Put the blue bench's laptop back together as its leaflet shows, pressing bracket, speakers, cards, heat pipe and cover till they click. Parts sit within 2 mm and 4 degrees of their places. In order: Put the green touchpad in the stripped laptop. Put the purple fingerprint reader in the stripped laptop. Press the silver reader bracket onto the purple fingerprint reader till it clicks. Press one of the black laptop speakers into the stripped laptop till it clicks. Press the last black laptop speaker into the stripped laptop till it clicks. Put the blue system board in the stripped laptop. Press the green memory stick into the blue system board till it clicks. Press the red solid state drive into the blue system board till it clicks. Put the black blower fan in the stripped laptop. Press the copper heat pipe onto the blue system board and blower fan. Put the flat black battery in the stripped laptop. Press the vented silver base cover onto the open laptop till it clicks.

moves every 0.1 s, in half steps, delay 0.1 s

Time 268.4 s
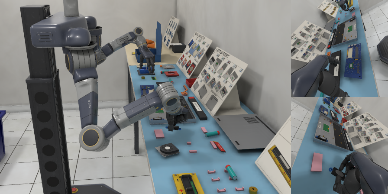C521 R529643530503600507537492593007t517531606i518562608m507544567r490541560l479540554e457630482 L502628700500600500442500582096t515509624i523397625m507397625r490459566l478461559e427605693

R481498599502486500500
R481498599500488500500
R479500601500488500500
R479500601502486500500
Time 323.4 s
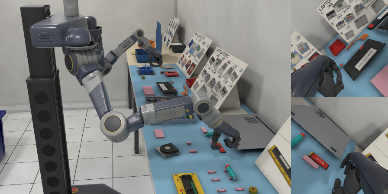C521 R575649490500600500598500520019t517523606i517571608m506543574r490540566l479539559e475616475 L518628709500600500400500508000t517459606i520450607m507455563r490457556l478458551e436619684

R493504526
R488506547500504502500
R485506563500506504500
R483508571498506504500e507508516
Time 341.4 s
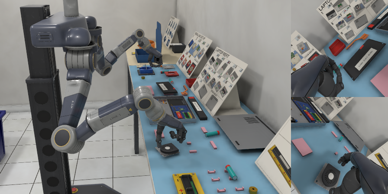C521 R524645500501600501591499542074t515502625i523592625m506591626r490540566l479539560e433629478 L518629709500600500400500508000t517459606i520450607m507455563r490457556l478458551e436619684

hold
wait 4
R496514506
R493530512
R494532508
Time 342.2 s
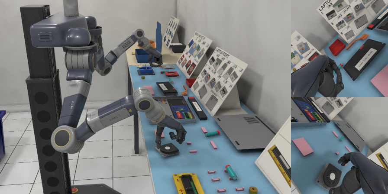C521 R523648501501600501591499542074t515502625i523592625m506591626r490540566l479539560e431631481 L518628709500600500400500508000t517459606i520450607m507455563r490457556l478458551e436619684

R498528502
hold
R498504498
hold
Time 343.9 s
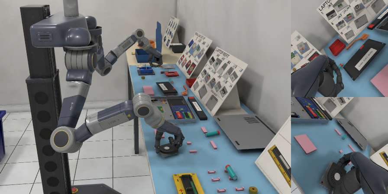C521 R523652502501600501591499542064t515502625i524581625m506580625r490540565l479539559e430633483 L518628709500600500400500508000t517459606i520450607m507455563r490457556l478458551e436619684

Rr500500497l501500497
Rr500500497
Rt501506500m500497499l500500498
R498500498r500500497l500500498
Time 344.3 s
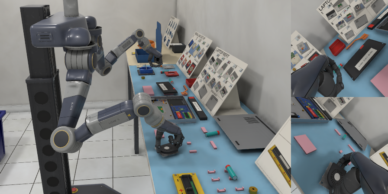C521 R523652502501600501591499542061t515504625i524579626m506579625r491540561l479539555e430633483 L518629709500600500400500508000t517459606i520450607m507455563r490457556l478458551e436619684

R498490498i499497500l500501498
R498476500t500506500m500496500
R498456502r499501499l500501499
R501444512500502500500
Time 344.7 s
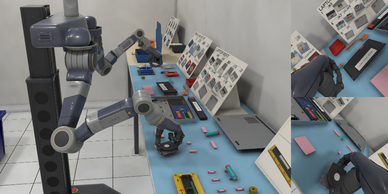C521 R523648502501600501591499542060t515504625i523579626m506579625r491540559l479540553e431632482 L518629709500600500400500508000t517459606i520450607m507455563r490457556l478458551e436619684

R506458546500504500500e535486478
R512480582500506500500t500507500i500497499r500501499l500501499e544498496
R515492597500508500500e553508509
R515498601502508500500e561510515
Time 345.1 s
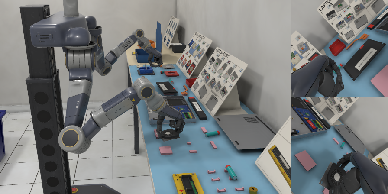C521 R525641514501600500592499538060t515504625i523579625m506579626r490541558l478541552e439630478 L518628709500600500400500508000t517459606i520450607m507455563r490457556l478458551e436619684

R515500601502510500500e567506519
R515498603500510498500e575502522
R513498603500508498500e581498528
R515498601502508500500e586494534
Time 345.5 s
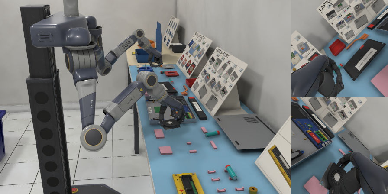C521 R529641538501600500595499532060t515504625i523579625m506579626r490542558l478541552e454631482 L518628709500600500400500508000t517459606i520450607m507455563r490457556l478458551e436619684

R515498601502508500500e588490540
R515500601500508500500e588486548
R515500601500508500500e585482558
R515498601502508498500e577478566
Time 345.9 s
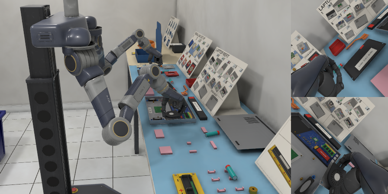C521 R534641563500600500597500525060t515504625i523579625m506579626r490542558l478541552e479627494 L518629709500600500400500508000t517459606i520450607m507455563r490457556l478458551e436619684

R513498603502508498500e572476573
R513498601500508500500e566472579
R515498601500508500500e556470583
R515498601502508498500e548468586
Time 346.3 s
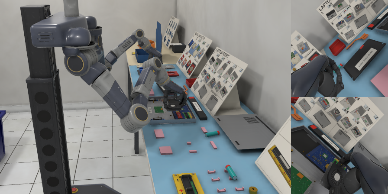C521 R537640584501600500598500519060t515504625i523579625m506579626r490542558l478541552e490623507 L518629709500600500400500508000t517459606i520450607m507455563r490457556l478458551e436619684

R513498601502508498500e538466588
R513498601502508500500e531464593
R515498599502508500500e523462593
R515500595502508500500t499507500i500497500m500496499r500501500e512462591
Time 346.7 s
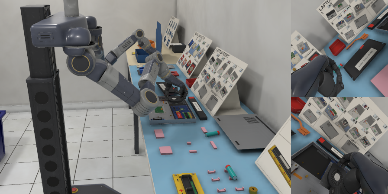C521 R541640607501600500599499512060t515504625i523579625m506579626r490542558l478541552e500615527 L518629709500600500400500508000t517459606i520450607m507455563r490457556l478458551e436619684

R512508582500506498500e502468578
R509520560500504498500
R505526530
R500528506
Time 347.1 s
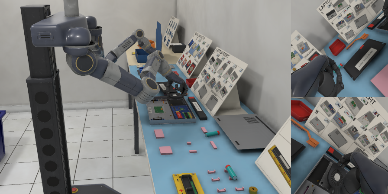C521 R543644624501600500600499508060t514504624i524579625m506578625r490542558l478541552e500608546 L518629710500600500400500508000t517459606i520450607m507455563r490457556l478458551e436619684

R500518496502500500500
R500504496
hold
hold
R502504498498500498500
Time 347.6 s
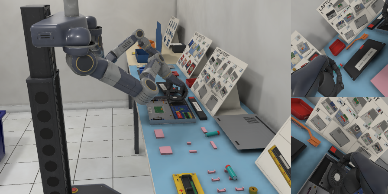C521 R544646624501600500600499508060t514504624i524579625m506578625r490542558l478541552e500609545 L518629709500600500400500508000t517459606i520450607m507455563r490457556l478458551e436619684

R508510498496500498500
R506512500496500500500
R502510500
R500506498
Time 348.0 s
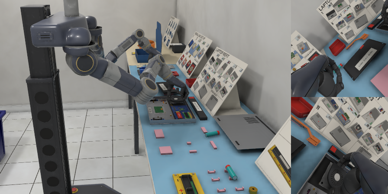C521 R545649624501600498600499508060t514504624i524579625m506578625r490542558l478541552e499609546 L518629709500600500400500508000t517459606i520450607m507455563r490457556l478458551e436619684

hold
hold
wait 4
R498498496t501507500
hold
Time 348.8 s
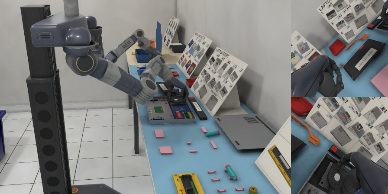C521 R545650624501600498600499508060t514504624i524579625m506578625r490542558l478541552e499609546 L518629709500600500400500508000t517459606i520450607m507455563r490457556l478458551e436619684

hold
hold
R498500500
R498502500498500500500
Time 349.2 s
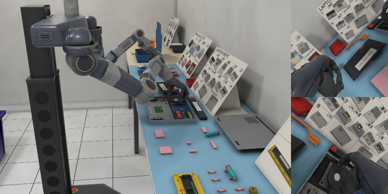C521 R545650624501600498600499508060t515504624i524579625m506578625r490542558l478541552e499609546 L518629709500600500400500508000t517459606i520450607m507455563r490457556l478458551e436619684

R498504498
R498508498
hold
hold
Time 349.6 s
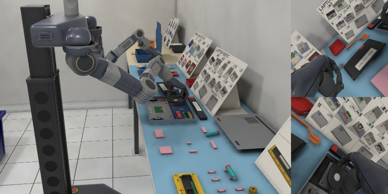C521 R545651624502600497600499508059t515504624i524578625m506578625r490542558l478541552e499609547 L518628709500600500400500508000t517459606i520450607m507455563r490457556l478458551e436619684

R498504496
R496504496t500506500i500499500m500498499
R494504496t500502500m500499500
Rt500499500i500501500m500501500
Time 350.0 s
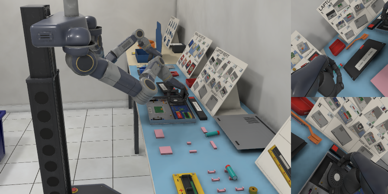C521 R545651624502600497600498508060t515504624i524579625m506578625r490542558l478541552e499610547 L518629709500600500400500508000t517459606i520450607m507455563r490457556l478458551e436619684

R492504496t500497500i500502500m500502500
Rt500496500i500503500m500503500
R494502496t500495500i500503500m500503500
Rt500497500
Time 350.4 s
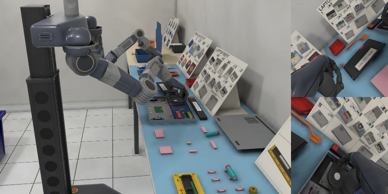C521 R544651624502600497600498508065t515502624i524582625m506581625r490542558l478541552e499610546 L518629709500600500400500508000t517459606i520450607m507455563r490457556l478458551e436619684

Rt500501500
Rt500503500
Rt500503500m500501500
Rt500503500
hold
R498498498502500498500
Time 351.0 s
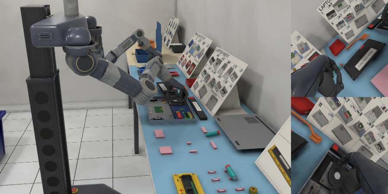C521 R543651624502600497600499508066t515503624i524584625m506583625r490542558l478541552e499610546 L518629709500600500400500508000t517459606i520450607m507455563r490457556l478458551e436619684

R498496498504500494500
R498492498504500490500
R496490498503500488500
R496490498503502488500i500501500
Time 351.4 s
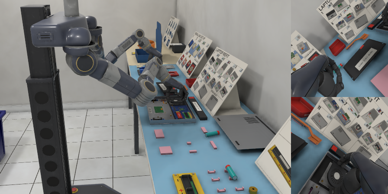C521 R543650624507600499599493508066t515503624i524584625m506584625r490542558l478541552e498611545 L518629709500600500400500508000t517459606i520450607m507455563r490457556l478458551e436619684

R496490498503502488500t500501500i500505500m500505500r500500503l501498502
R496492500501500488500r500500504l501498503
R498494500501500486500t500501500r500498506l500499506e502498498
R498494500501500486500l500500504
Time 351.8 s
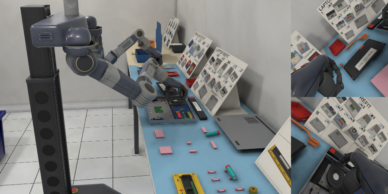C521 R543648624517599501598483507069t515504624i524588625m506588625r490542561l479539555e498613544 L518629709500600500400500508000t517459606i520450607m507455563r490457556l478458551e436619684

R498492500501500486500r500498503l500500503
R500496500502500490500r500500502l500500502
R502498500502500494500
R504500500r500500501
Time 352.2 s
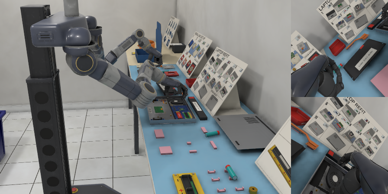C521 R544647625525597502596474507069t515504624i524589625m506588625r490540565l478539559e498613543 L518629709500600500400500508000t517459606i520450607m507455563r490457556l478458551e436619684

hold
R502500498t500501500
R502502498
R502502498
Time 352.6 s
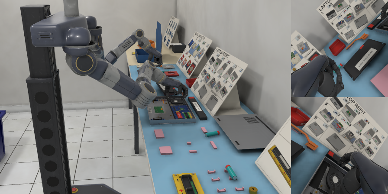C521 R545648625526597502596474507070t515503624i524589625m506588625r490540566l478539559e498613544 L518629709500600500400500508000t517459606i520450607m507455563r490457556l478458551e436619684

R500500498t500503500
R496498496
R490496496
R492496498t500503500
R496496498t500501500
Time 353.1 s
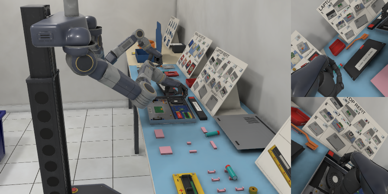C521 R544647625526597502596474507068t515505624i524589625m506588625r490540566l478539559e498613543 L518629709500600500400500508000t517459606i520450607m507455563r490457556l478458551e436619684

hold
Rt500499500
R498496498 L500498496500502500500t503484490i503514490
R498486498 L508500490500504500500t502490494i501508494m500501503r500501501l500501501
R498470496 L519504479500506500500t501502498i499495498m500502507r500502506l500501503
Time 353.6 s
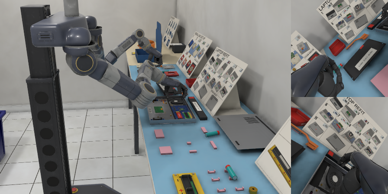C521 R544647625526597502596474507068t515505624i524589625m506588625r490540566l478539559e498613543 L518629709500600500400500509000t517459606i520450607m507455563r490457556l478458551e436619684

R497452482 L536508462500510500500t500510500i498486500m500500508r500501506l501503506
R496444464498498502500 L549512448500514500500t500511501i498486502m500501508r500501504l501502507
R495460434498496506500e515500447 L561516437500516500500t500509502m500500502r500500502
R493480406498496506500e506516420 L569516433500518498500i499497501m499500503r500500502
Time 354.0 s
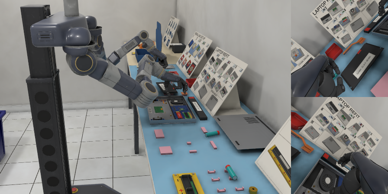C521 R543638621525597501596475507068t515505624i524589625m506588625r490540566l478539559e500611541 L526631702500600500401500516005t517467605i518439607m507456571r490459562l478461557e440619683

R493490394498494506500e494526408 L571516428502518498500r500500502
R491492394498494508500e486526409 L569516429502520498500m500500502r500500502
R491492394498494508500e478524413 L569518431500520500500
R491492394496494508500e472520413 L571518432500518500500r500501501
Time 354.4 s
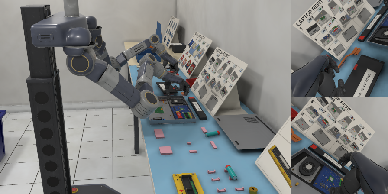C521 R542634597520598502597480512068t515505624i524589625m506588625r490540566l478539559e497618516 L544636685500600500405500532010t518471607i517435608m506456574r490459565l478461559e454617681

R491494394496496508500e466518418 L575518436500520498500r500501501
R491494394498496508500e460518420 L575520444500520498500
R493492394498494506500e452516422 L567524469500516498500
R493492396498494506500e448512426 L554528493500510498500
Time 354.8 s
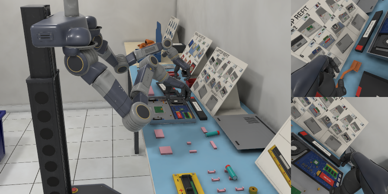C521 R540633576515599501598485515068t515505624i524589625m506588625r490540566l478539559e491621502 L559640673499600500410499544010t518471607i517435608m506456574r490460566l478461559e465613678

R491490396498496508500e445508433 L528528503500506498500
R491492396498496508500e443506439 L506526502
R491492396498494508500e441504445 L498514500
R491492394498494508500e442502451 L496504500
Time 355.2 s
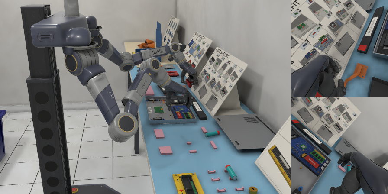C521 R538631550509600501598491520068t515505624i524589625m506588625r490540566l478539559e474624484 L566647672499600500413500549010t518471607i517435608m506456574r490460566l478461559e471611675

R493492394498496506500e442498455
R493492398498496506500
R493492406498496506500
R494492416498496506500
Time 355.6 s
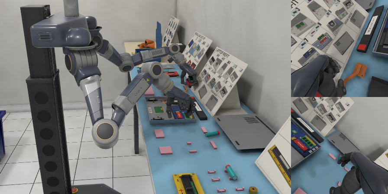C521 R536630527504600500597496524068t515505624i524589625m506588625r490540566l478539559e461624475 L566647672500600500413500549010t518471607i517435608m506456574r490460566l478461559e471611675

R495494438498496506500
R496496462
R497498482
hold
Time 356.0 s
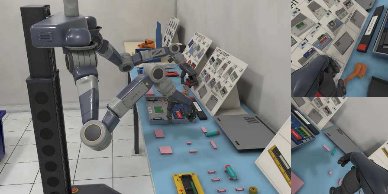C521 R535629516500600500596500526068t515505624i524589625m506588625r490540566l478539559e458623473 L566647672500600500413500549010t518471607i517435608m506456574r490460566l478461559e471611675

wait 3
L498498500
R500500500
hold
R498500500 L498498500
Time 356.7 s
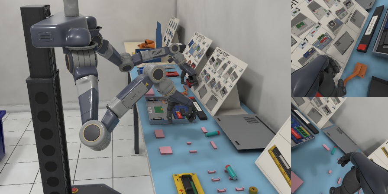C521 R536629515500600500597500526068t515505624i524589625m506588625r490540566l478539559e458623473 L566647672500600500413500549010t518471607i517435608m506456574r490460566l478461559e471611675

hold
hold
L494506498
L488514497
L488522497
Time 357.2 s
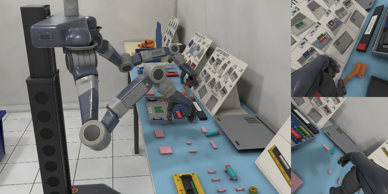C521 R536629515500600500597500526068t515505624i524589625m506588625r490540566l478539559e458623473 L565649672500600500413500549010t518471607i517435608m506456574r490460566l478461559e469612675

L492528496
L494526496
L498516498
L498508500
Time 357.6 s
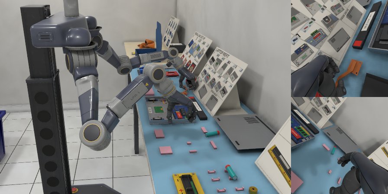C521 R535629515500600500597500526068t515505624i524589625m506588625r490540566l478539559e458623473 L564653672500600500413500549010t518471607i517435608m506456574r490460566l478461559e468614674

hold
L498498500
Lt500496500i501505500
Lt500495500
Li501505500
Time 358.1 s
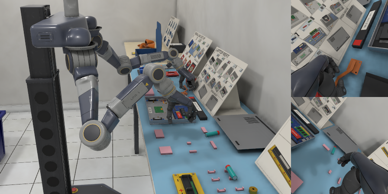C521 R535629515500600500597500526068t515505624i524589625m506588625r490540566l478539559e458623473 L564654672500600500413500549009t518470607i518436608m506456574r490460566l478461559e468615674

Li501505500
Lt500499500i500505500
Lt500498500i500505500
Lt500497500i500505500
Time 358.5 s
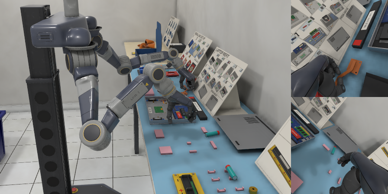C521 R535629515500600500597500526068t515505624i524589625m506588625r490540566l478539559e458623473 L564654672500600500413500549000t518465607i519444608m506456574r490460566l478461559e468615674

Lt500497500i500501500
Lt500500499i500502499
L498500500500498500500t500498498i501504497m500500498r500500499l500499499
Li501505497m500500497r500500497l501500497
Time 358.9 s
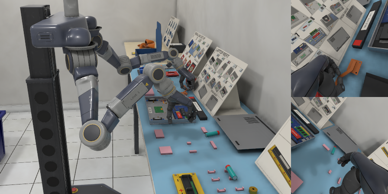C521 R535629515500600500597500526068t515505624i524589625m506588625r490540566l478539559e458623473 L564654672500600500413500549000t518465607i519445609m507456574r490460566l478461559e468615674

Lt500496498i501505497m500500497l501499497
Lm500500497r500500497
Lm500500497r500500497l500500498
Lm500500497l500500498
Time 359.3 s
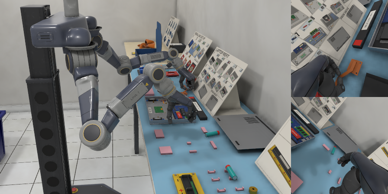C521 R535629515500600500597500526068t515505624i524589625m506588625r490540566l478539559e458623473 L564654672500600500413500548000t518465606i519446608m507456570r490460562l479460556e468615674

L498496500m500500497r500500497l500500498
L498486500
L498472498m500500497r500499498l500499498
L498454498
